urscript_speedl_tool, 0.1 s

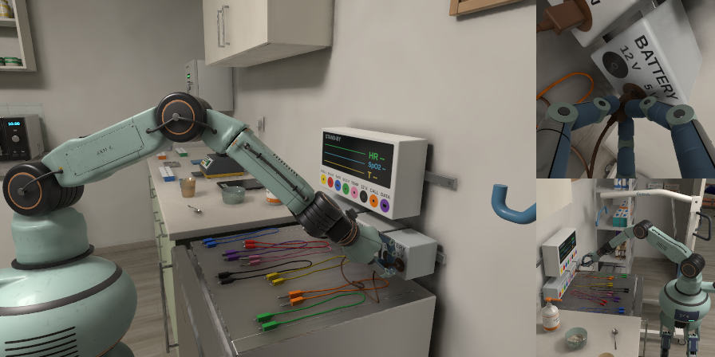R 292 399 744, 73 61 30, 59 -36 -72, 12, tips 0 -16 146, 7 4 142, -15 9 146. Base. Camera 483, 0 24 97, 100 0 0

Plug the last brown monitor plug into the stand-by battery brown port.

speedl(in_tool([-0.001, 0.001, 0.011, 0.00, 0.00, 0.00]), a=5)
rq_move(255)
set_thumb([0.000, 0.000, 0.000])
set_index([0.000, 0.000, 0.000])
set_middle([0.000, 0.000, 0.000])
set_base([0.000, 0.000, 0.00])
